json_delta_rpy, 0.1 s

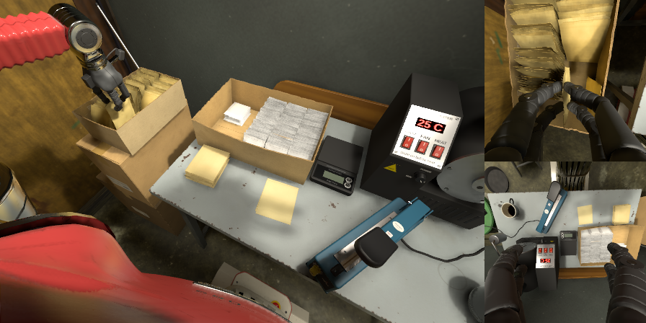R 468 -75 521, 0 0 -100, 0 100 0, 126, tips 18 -74 147, 18 74 147, -18 74 147, -18 -74 147. L 403 646 166, 12 26 -96, 5 -97 -26, 0, tips 19 3 147, 18 -11 150, -18 -6 149, -18 11 149. Camera 104 35 572, 54 28 -79, 47 -88 0

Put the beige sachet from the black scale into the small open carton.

{"left": {"position": {"x": 0.3, "y": 0.0, "z": -8.3}, "rotation": {"roll": -0.2, "pitch": 0.6, "yaw": 0.2}}}
